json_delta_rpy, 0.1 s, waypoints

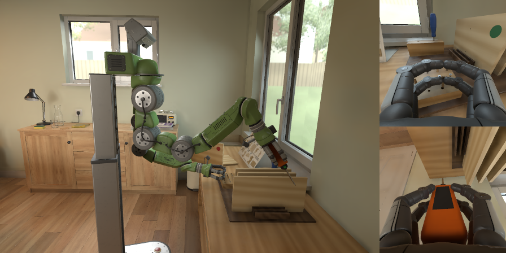R 582 -420 1056, 54 -19 -82, 34 94 0, 28, tips 18 -21 144, 18 23 145, -18 27 146, -18 -24 145. L 550 -5 815, 87 -49 -10, -49 -87 0, 0, tips 18 8 130, 18 -6 130, -18 -7 130, -18 9 131. Base. Camera 14 -1145 1362, 25 95 -20, 97 -26 1

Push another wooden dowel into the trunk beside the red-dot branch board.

{"right": {"position": {"x": -0.3, "y": 0.2, "z": 1.2}, "grip": 0.11, "thumb": {"thumb_x": -0.6, "thumb_y": 34.8, "thumb_z": -19.0}, "index": {"index_x": 4.0, "index_y": -49.0, "index_z": -32.0}, "middle": {"middle_x": 4.0, "middle_y": -52.0, "middle_z": -31.0}, "ring": {"ring_x": 4.0, "ring_y": 49.0, "ring_z": -31.0}}, "left": {"position": {"x": 1.2, "y": -1.0, "z": -5.2}, "rotation": {"roll": -0.2, "pitch": 0.4, "yaw": -0.1}, "grip": 0.01, "thumb": {"thumb_x": 0.0, "thumb_y": -1.1, "thumb_z": -0.4}, "index": {"index_x": 0.0, "index_y": 1.6, "index_z": -1.1}, "middle": {"middle_x": 0.0, "middle_y": 3.3, "middle_z": -1.8}, "ring": {"ring_x": 0.0, "ring_y": -4.0, "ring_z": -2.2}}, "base": {"forward": -0.7, "left": 0.2, "turn_left": 0.1}}
